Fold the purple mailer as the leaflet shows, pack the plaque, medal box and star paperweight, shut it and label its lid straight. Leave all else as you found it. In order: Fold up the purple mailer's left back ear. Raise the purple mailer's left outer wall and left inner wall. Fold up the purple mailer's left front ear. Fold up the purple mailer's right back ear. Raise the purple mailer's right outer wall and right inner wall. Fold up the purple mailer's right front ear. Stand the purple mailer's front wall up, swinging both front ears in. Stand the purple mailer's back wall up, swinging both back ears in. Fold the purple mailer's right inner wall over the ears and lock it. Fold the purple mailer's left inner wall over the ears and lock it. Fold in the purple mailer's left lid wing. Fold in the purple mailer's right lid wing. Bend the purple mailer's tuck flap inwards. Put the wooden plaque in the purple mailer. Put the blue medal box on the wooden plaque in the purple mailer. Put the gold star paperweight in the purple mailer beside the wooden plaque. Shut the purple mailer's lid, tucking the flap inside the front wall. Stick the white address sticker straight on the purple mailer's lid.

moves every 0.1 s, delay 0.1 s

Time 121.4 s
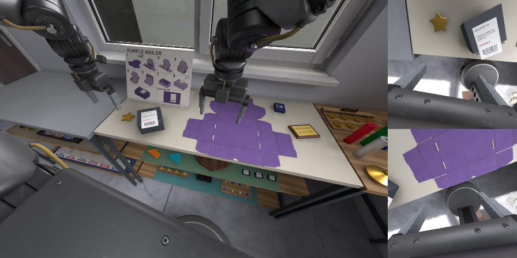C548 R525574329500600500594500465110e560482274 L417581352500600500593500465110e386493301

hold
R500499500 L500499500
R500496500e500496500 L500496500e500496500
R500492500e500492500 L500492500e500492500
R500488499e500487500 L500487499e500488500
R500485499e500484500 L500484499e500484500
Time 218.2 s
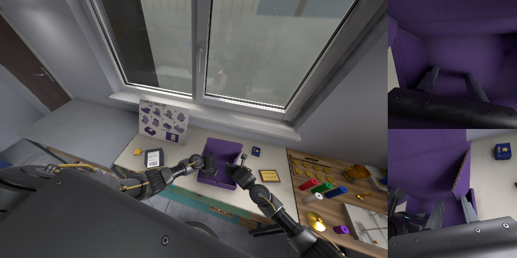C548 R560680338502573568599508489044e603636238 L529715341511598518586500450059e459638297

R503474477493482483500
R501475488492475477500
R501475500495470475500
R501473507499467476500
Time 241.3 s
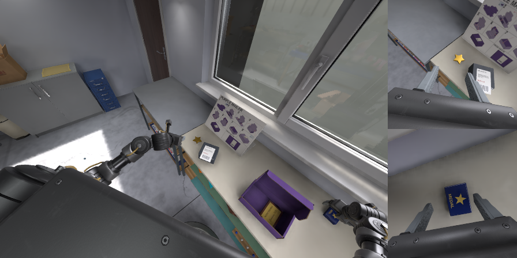C548 R694706284530593519553500415090e621629229 L481654372526568569594500465059e405630293

R504504491
R504511491
R502517495
R501519499
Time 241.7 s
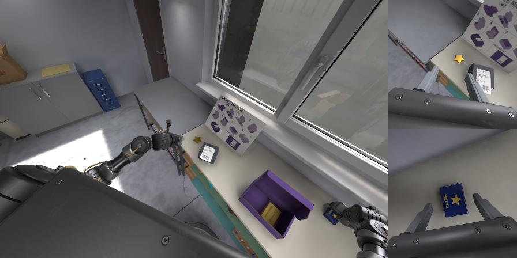C548 R695709282530593519552501415090e621629228 L481654372526568569594500465059e405630293

R501516500500500500460
R500510501
hold
hold
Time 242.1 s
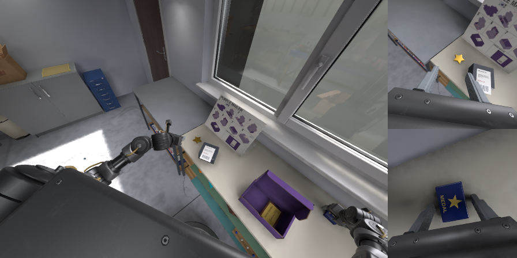C548 R696715281530593519552500415065e624626232 L481654372526568569594500465059e405630293

R500500500
hold
hold
R500500500500500500494
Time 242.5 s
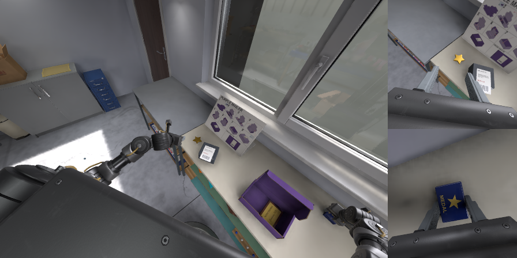C548 R696715281530593519552500415054e624626232 L481654372526568569594500465059e405630293

hold
hold
R498494499
R495487496500501499500
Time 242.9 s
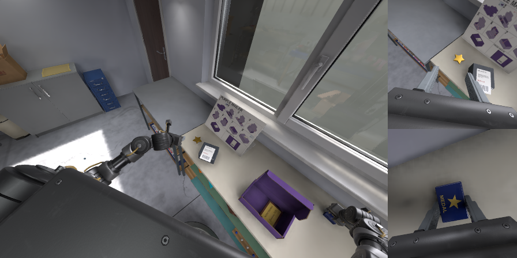C548 R696715281530593519552500415054e624626232 L481654372526568569594500465059e405630293

R487480490
R476475482500501498500
R464474473499501498500
R454476467499502498500
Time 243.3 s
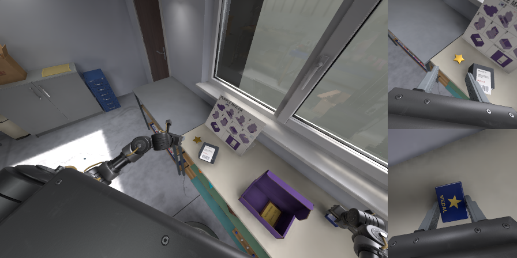C548 R687706275532593518551499414054e612636218 L481654372526568569594500465059e405630293

R448479465499502499500
R446481466498502499500
R445483468
R443484470497501500500
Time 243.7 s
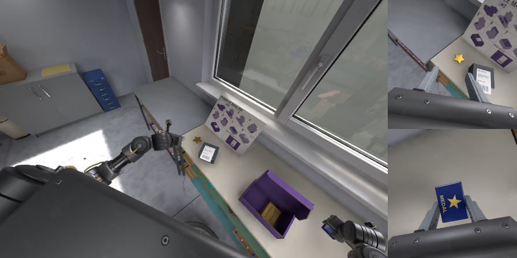C548 R667698262535593515549496413054e592644202 L481654372526568569594500465059e405630293

R441484474497501500500
R440483477496501501500
R437483482496500502500
R437483488496499502500
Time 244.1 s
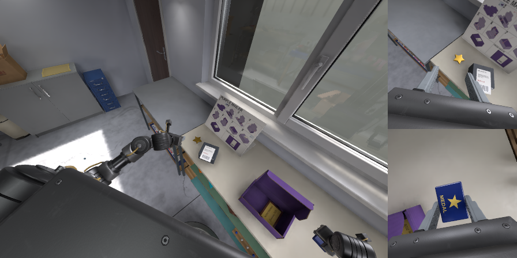C548 R645691253534593511548493413054e574645190 L481654372526568569594500465059e405630293

R437483497496498503500
R438484505497498503500
R443486516498497504500e498498492
R449490524499495503500e505501503
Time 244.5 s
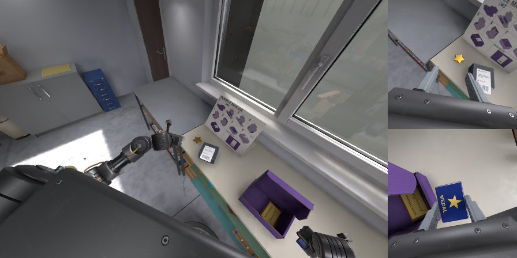C548 R621684253531595508550490414054e572642180 L481654372526568569594500465059e405630293

R458497534500494503500
R466503541502493502500
R476511547505491501500
R483517548507490500500
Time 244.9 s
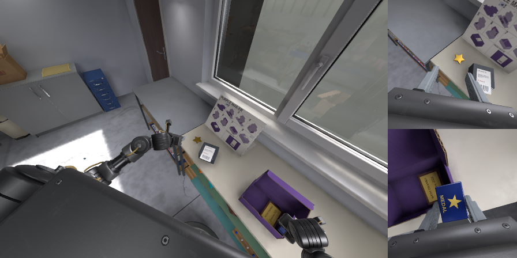C548 R607685267528595512558493419054e578643186 L481654372526568569594500465059e405630293

R492521542508491500500
R496521534507493500500
R499514519505495500500
R500506508
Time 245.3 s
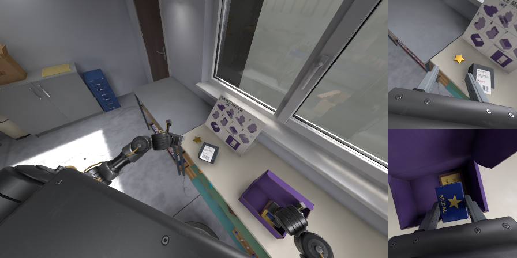C548 R605692280528593523565499424054e597640192 L481654372526568569594500465059e404630293

hold
hold
R500500500
hold
